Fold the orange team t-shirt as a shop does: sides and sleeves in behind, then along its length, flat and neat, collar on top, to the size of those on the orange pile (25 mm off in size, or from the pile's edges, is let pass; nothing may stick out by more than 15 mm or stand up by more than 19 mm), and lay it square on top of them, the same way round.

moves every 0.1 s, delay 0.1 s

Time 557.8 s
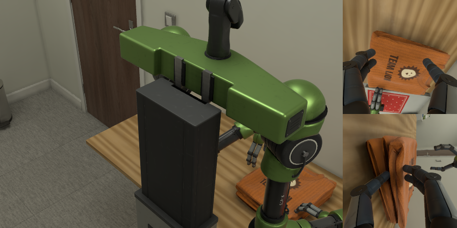C535 R625811522439534571478406526027t500470646i512513647m488516646e575761458 L591785577499600500564500577100t500559646i512442647m488442646e504761541

R500504499i500495500m500496500
Ri500495500m500496500
R500502499i500495500m500496500
Ri500494500m500496500
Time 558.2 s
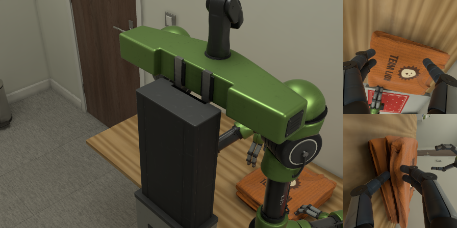C535 R625812521439534571478406526022t500471645i512509647m488512646e575761458 L591785577499600500564500577100t500559646i512442647m488442646e504761541

Ri500494500m500496500
R499500500i500494499m500495500
Ri500495499m500495500
Rm500495500
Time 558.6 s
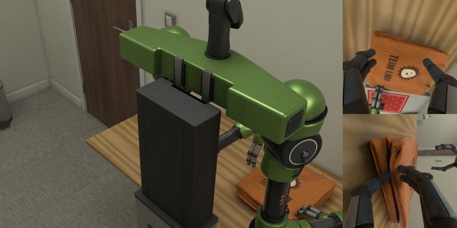C535 R625812521439534571478406526017t500471645i512503647m488507647e575761459 L591785577499600500564500577100t500559646i512442647m488442646e504761541

Rm500495500
Rt500502500m500499499
Rt500508498i500494497m500496497
Rt500513497i500490495m500493496
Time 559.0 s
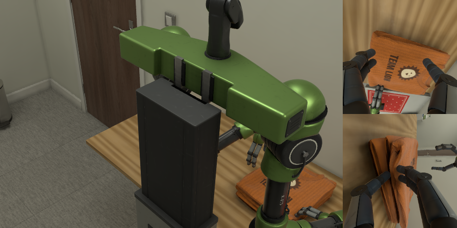C535 R625812521439534571478406526014t500471645i512501647m488503647e575761459 L591785577499600500564500577100t500559646i512442647m488442646e504761541

Rt500513496i500489495m500492496
Rm500492497
hold
Rt500507498
Rm500493497
R499498499
R499496499t500508498
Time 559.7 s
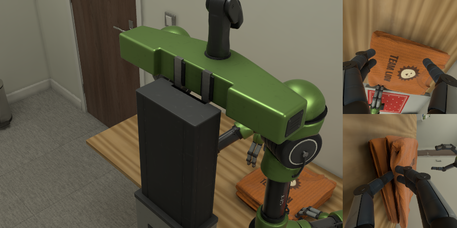C535 R625812521439534571478406526002t500480643i512498646m488499645e575761459 L591785577500600500564500577100t500559646i512442647m488442646e504761541

Rm500493497
hold
Rm500493497
R500499500
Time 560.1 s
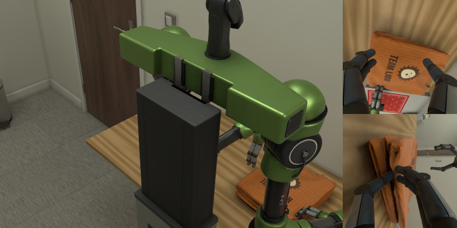C535 R625811521439534571478406526001t500480644i512498646m488498645e575761458 L591785577499600500564500577100t500559646i512442647m488442646e504761541

hold
hold
Rt500504502
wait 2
Rt500508500m500494497
Rt500509499
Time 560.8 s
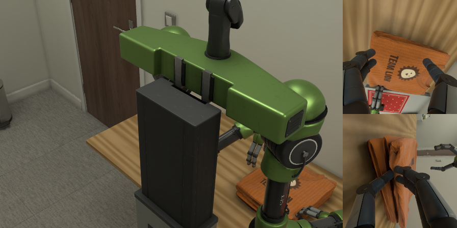C535 R625811521439534571478406526001t500479647i512497645m488497645e575761458 L591785577499600500564500577100t500559646i512442647m488442646e504761541

Rt500510498
Rt500512496
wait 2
Rt500511497
R498499499
R498497499
R497496498
R497497498
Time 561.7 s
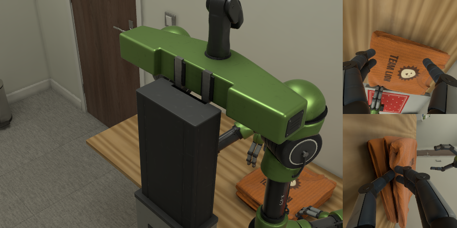C535 R625811521439534571478406526000t500481648i512497646m488497645e575761458 L591785577499600500564500577100t500559646i512442647m488442646e504761541

R496498497
R495499496
R495499496
R494499495
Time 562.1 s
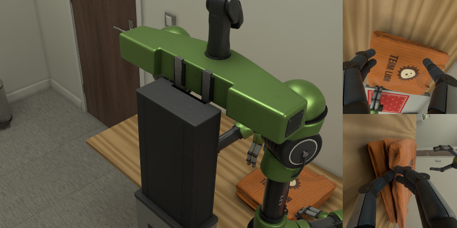C535 R624810520439534571478406526000t500481648i512497646m488497645e574761458 L591785577499600500564500577100t500559646i512442647m488442646e504761541

hold
hold
hold
hold
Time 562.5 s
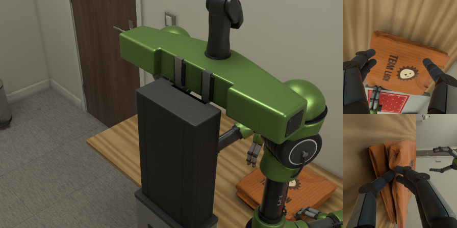C535 R623810519439534571478406526000t500481648i512497646m488497645e572761458 L591785577499600500564500577100t500559646i512442647m488442646e504761541

Rt500508498i500511501m500513502
R499500499t500500497i500524500m500525501
Rt500491497i500533499m500530500
Rt500488499i500525500m500524500
Ri500510500m500509500
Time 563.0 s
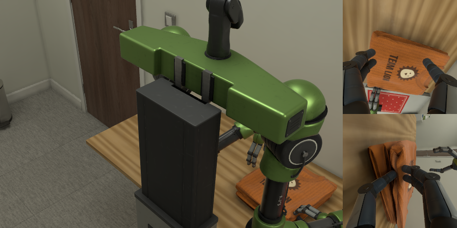C535 R623810519439534571478406526019t500482645i512517646m488518646e572761458 L591785577499600500564500577100t500559646i512442647m488442646e504761541

Ri500500501m500501501
Ri500497501m500497501
hold
hold
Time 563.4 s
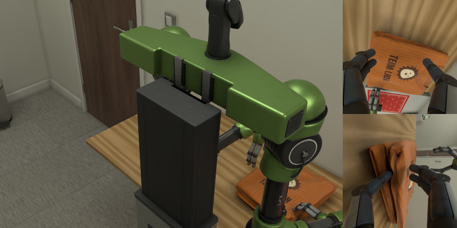C535 R623810519439534571478406526036t500474645i512527646m488527647e572761458 L591785577499600500564500577100t500559646i512442647m488442646e504761541

R500500499
hold
hold
hold
R501500497
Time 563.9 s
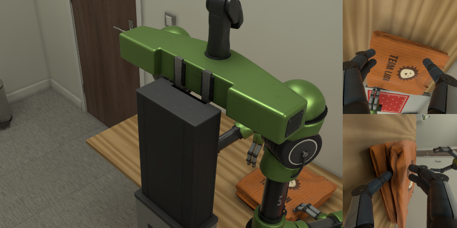C535 R623811519439534571478406526035t500474645i512526647m488525647e572761458 L591785577499600500564500577100t500559646i512442647m488442646e504761541

R504500494
R507499491
R509498489
R511494487
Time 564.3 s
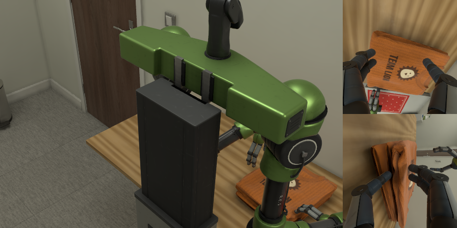C535 R624811518439534571478406526035t500474645i512526647m488525647e573761458 L591785577499600500564500577100t500559646i512442647m488442646e504761541

R511492487
R508492490
hold
hold
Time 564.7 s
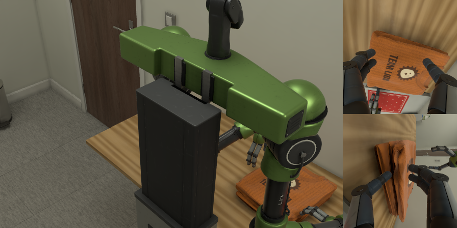C535 R628809514439534572478406526035t500474645i512526647m488525647e575761459 L591785577499600500564500577100t500559646i512442647m488442646e504761541

hold
hold
R499497501499498498500t500495501i500504500m500505500
R500494502498496496500t500487501i500513500m500513500
R500491502496495494500t500480500i500520500m500521500
